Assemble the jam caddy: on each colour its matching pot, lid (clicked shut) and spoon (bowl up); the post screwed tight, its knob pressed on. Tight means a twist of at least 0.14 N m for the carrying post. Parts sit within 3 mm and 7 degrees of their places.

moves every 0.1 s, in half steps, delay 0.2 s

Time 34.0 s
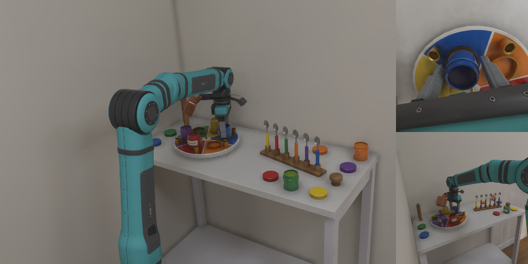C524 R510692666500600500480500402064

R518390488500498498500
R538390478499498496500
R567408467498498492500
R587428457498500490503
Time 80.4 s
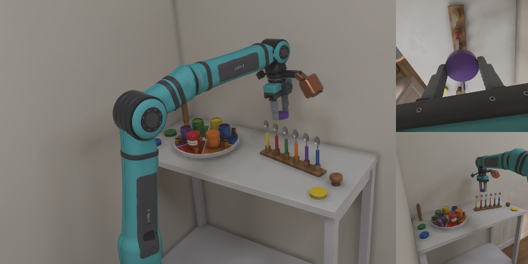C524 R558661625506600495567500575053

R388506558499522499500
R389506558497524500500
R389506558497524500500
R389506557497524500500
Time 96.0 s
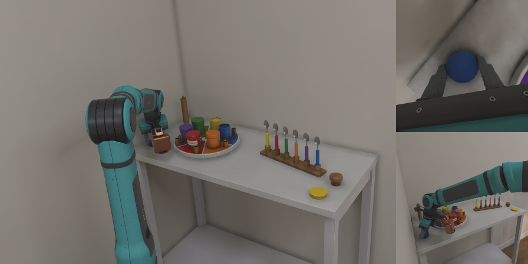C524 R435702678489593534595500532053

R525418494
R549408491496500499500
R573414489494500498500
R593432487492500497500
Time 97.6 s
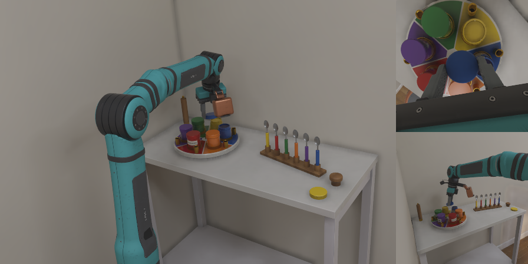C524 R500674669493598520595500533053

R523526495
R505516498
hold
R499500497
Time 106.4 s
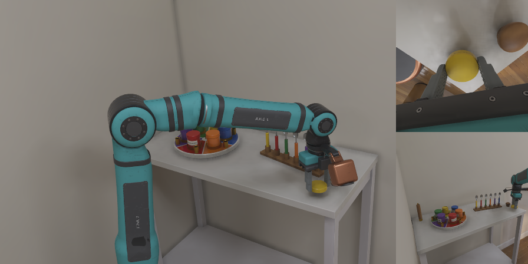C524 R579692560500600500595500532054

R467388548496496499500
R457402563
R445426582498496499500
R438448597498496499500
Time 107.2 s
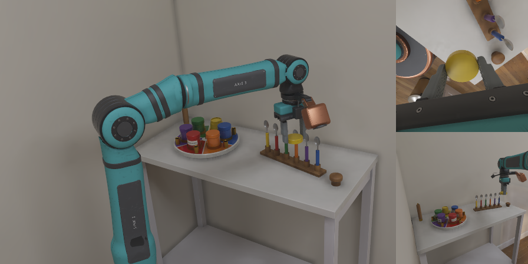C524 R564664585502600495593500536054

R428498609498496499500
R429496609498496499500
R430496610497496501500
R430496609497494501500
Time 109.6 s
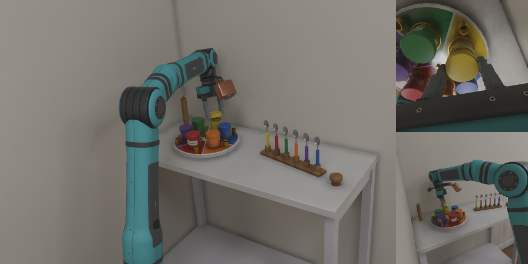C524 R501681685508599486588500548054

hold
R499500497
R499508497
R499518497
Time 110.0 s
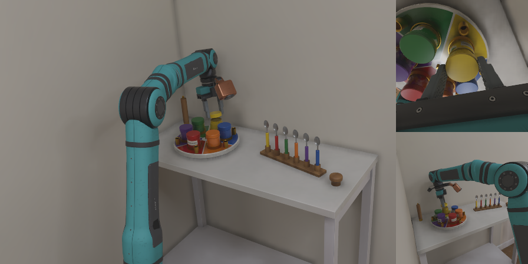C524 R501681685508599486588500548054

R502518492
R503510486
R502502488511500506500
R501502494521500512500
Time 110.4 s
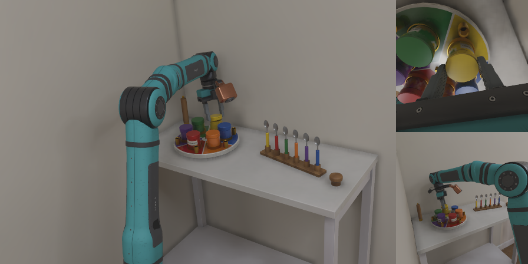C524 R502684685508599486588500548054

R499504497523500512500
R497508501518500510500
R496512503
R497518501
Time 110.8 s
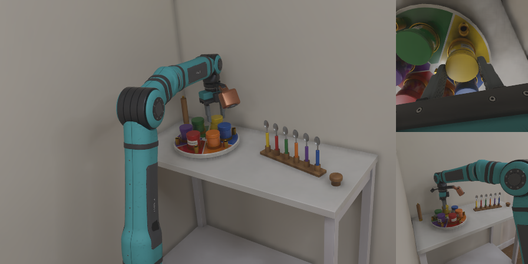C524 R502685684501600497588500548054

R498520499
R498524499
R498526499500500500500
hold
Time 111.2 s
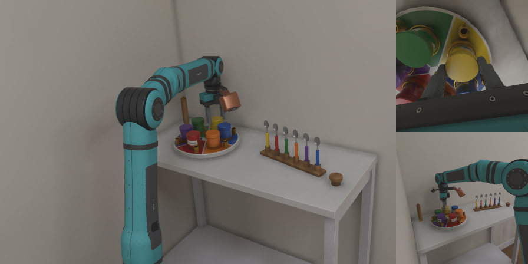C524 R502687684500600500588500548054

hold
hold
R498512499
R498502499500500500513
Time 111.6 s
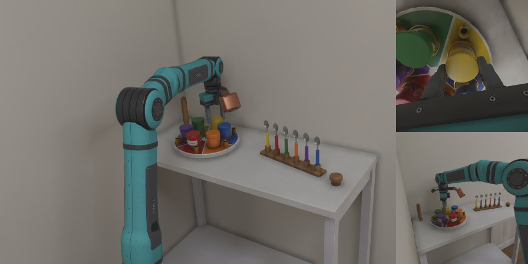C524 R502687684501600500588499548054

R498500499
R498500499500500500500
hold
R497490496
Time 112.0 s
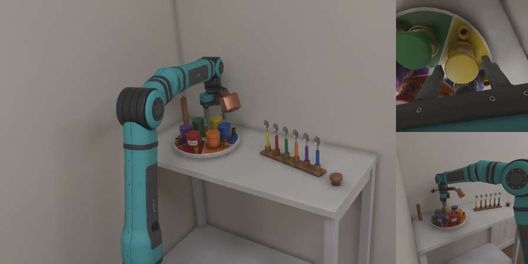C524 R502687685500600500588500548067

R496480498
R499466497
R505438491
R516416479500498500500
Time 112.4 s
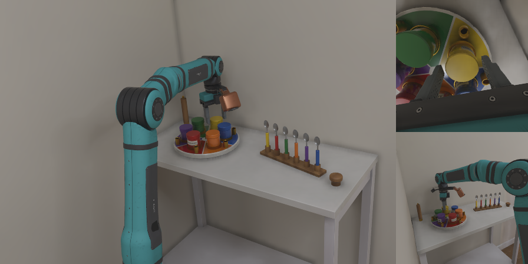C524 R502685684500600500588500548067

R536414456500496500500
R556428435500494500500
R571448419500494500500
R577464411500492500465
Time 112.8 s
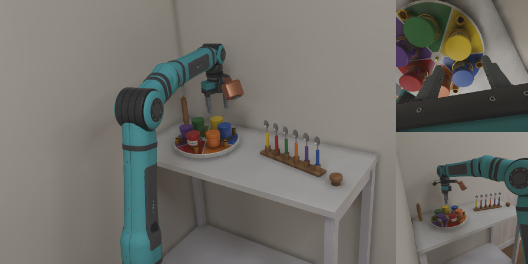C524 R506672679500600500587500550067

R579480410500492500500
R581488409500492500500
R582490408498492499500
R583490406499492497500
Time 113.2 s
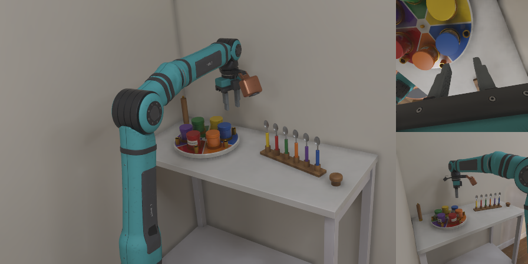C524 R521666663499600500584500554031

R582490406499492497500
R582490406499492497500
R583492407498492499500
R583492407498492499500
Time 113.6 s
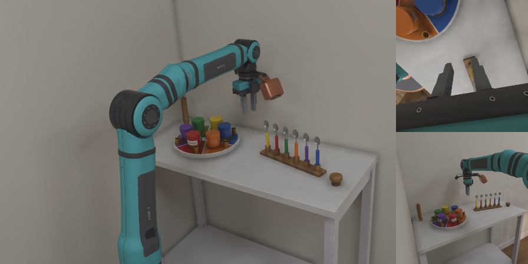C524 R537664646500600501581500558032

R582492407500492500500
R582490407498492499500
R582490407498492499500
R579492410500494497500
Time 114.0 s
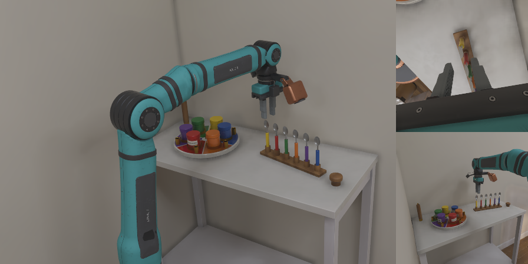C524 R552663630499600501578500563032

R572496417500496497500
R560502430498496499500
R542510452498498499500
R524516473
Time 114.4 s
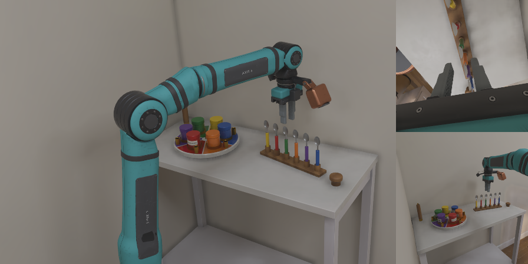C524 R567662614500600501575500566032

R508512488
R502504494
R500498497
hold
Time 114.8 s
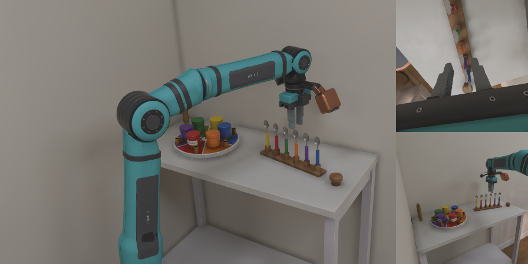C524 R571665609500600500575500566032

hold
R498510499
R498528499
R498556499
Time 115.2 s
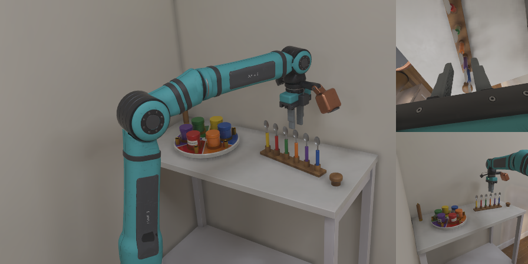C524 R571665609500600500575500566032

R497578497
R497582497
R497574497
R500552497
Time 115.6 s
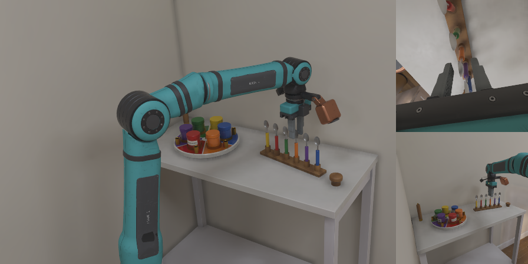C524 R571679609500600500575500566032

R500532497
R499514499
R497504497
hold
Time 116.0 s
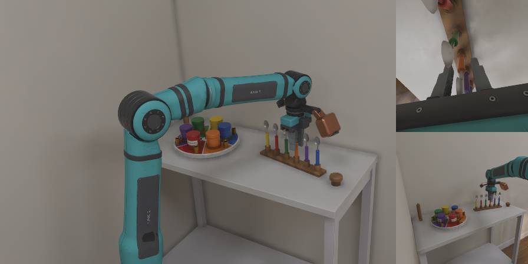C524 R571687609500600500575500566032

R498496499500500500468
R498496499
hold
hold
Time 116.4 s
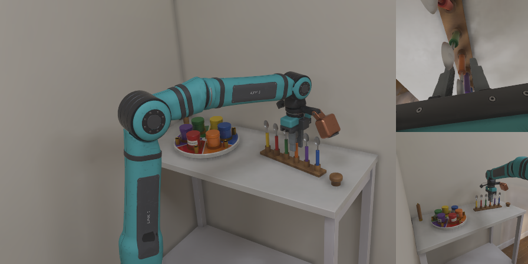C524 R571687609500600500575500566011

hold
hold
R498484499
R498468499
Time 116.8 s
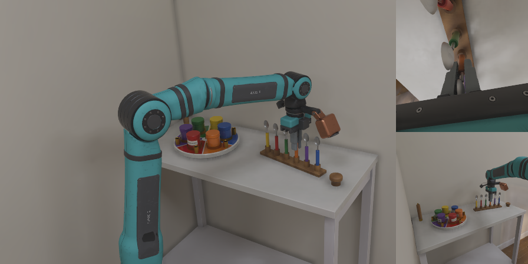C524 R571687609500600500575500566010

R497448497
R497434497
R496410499500498500500
R494392500500496500500
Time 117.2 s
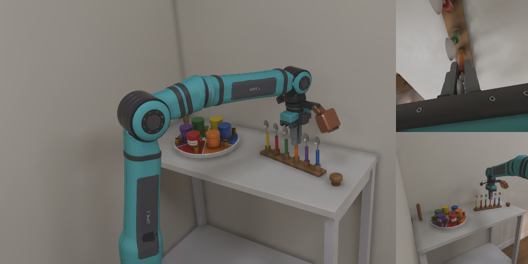C524 R571681609500600500575500566010

R488376505500494500500
R479374511500494500500
R463380520500492500500
R443396532501492501500
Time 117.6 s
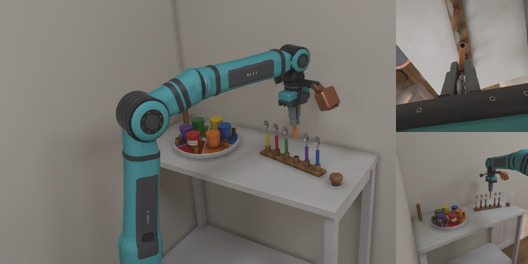C524 R569658610500600500573500568010

R420434545501492501500
R404476554501492501500
R398516559500490500500
R398542559500490500500
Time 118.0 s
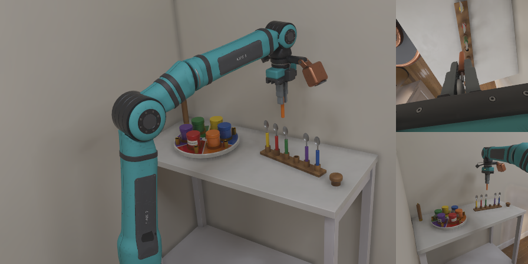C524 R559644617500600500570500572010

R400556560501492501500
R399560558501492501500
R401560557501492502500
R399560557501490502500
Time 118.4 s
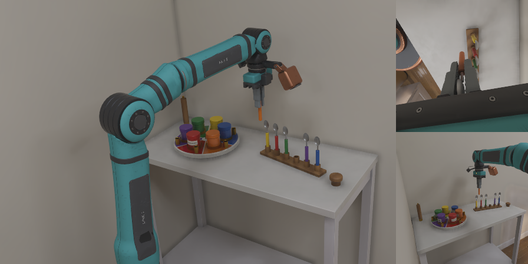C524 R540652628500600499566500575010

R400560558503492500500
R401560556501492502500
R413558551501494502500
R429556542
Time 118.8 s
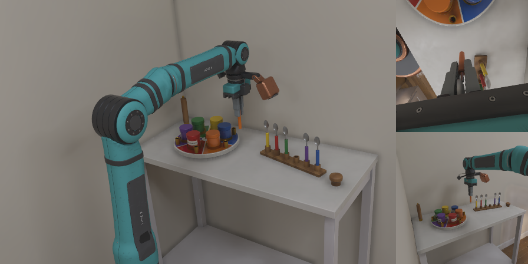C524 R522664639501600500561500579010

R452546526
R474534512
R490518503
R497506500502498499500
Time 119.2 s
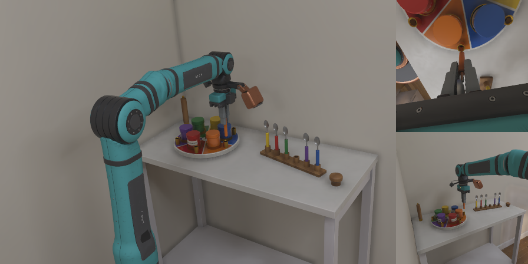C524 R510674646500600500560500580010

hold
hold
R497506500
R497512500
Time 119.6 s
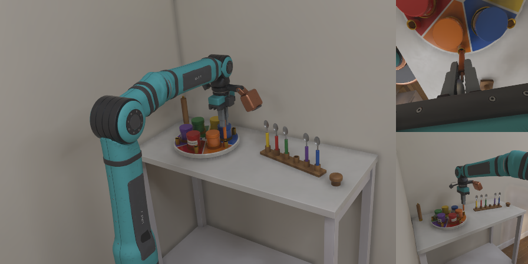C524 R510675647500600500559500581010

R496516498
R498514497
R498518497
R499524498
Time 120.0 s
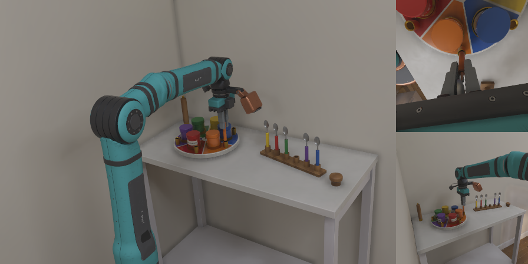C524 R510678647500600500559500581010

R499530498499500498500
R499530498
R499518498
hold
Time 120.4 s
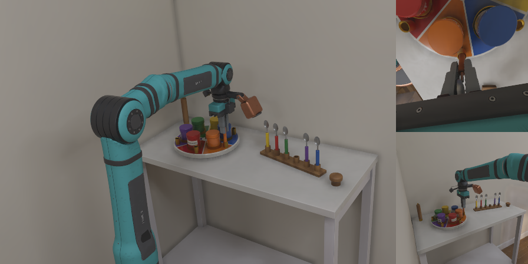C524 R510683647500600500559500581010

hold
R499500498500500500518
hold
hold
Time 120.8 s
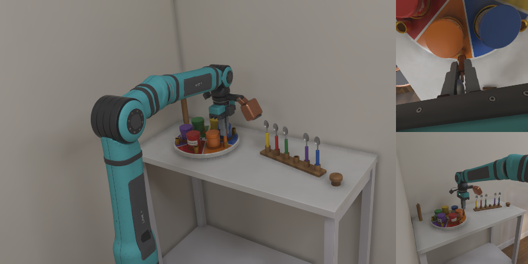C524 R510685647501600500559500581010

hold
R498494497
R498484497
R499468498
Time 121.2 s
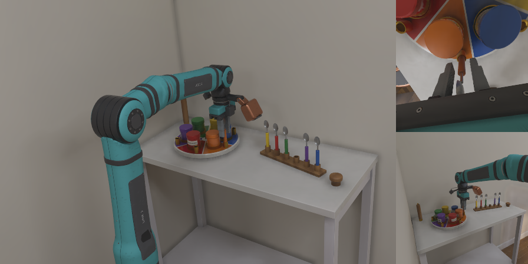C524 R510685647501600500559500581028

R499438498
R499414498
R498402497
R504408495
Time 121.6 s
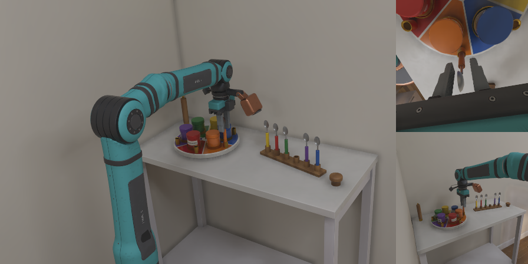C524 R510678647501600500559500581028

R527428483500504500500
R555450467500506500500
R582472452500510500500
R596488445500512500504
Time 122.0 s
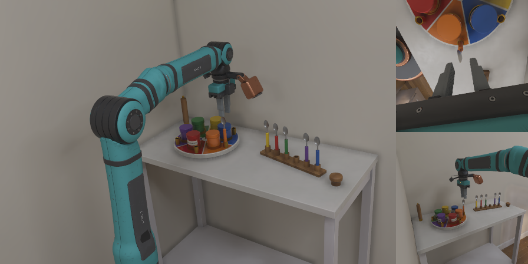C524 R513662645501600500560500580028

R601498441500512500500
R604502441500512500500
R604502440500512500500
R604500440500514500500
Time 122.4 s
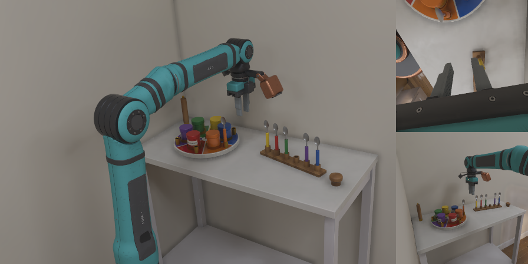C524 R531660635500600500565500576032

R603500441499514499500
R600504443499514499500
R590508449500510497500
R575512456500508497500
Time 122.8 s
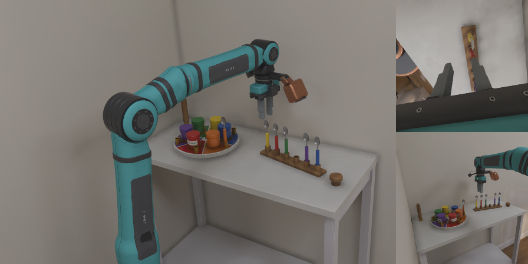C524 R552661624499600500572500569032

R550516470
R526516483
R509510492
hold
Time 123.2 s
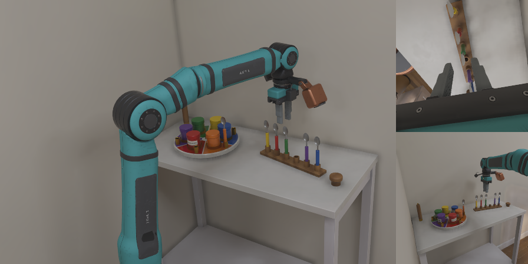C524 R563664618500600500575500566032

R500500497500500500500
hold
hold
R497510497
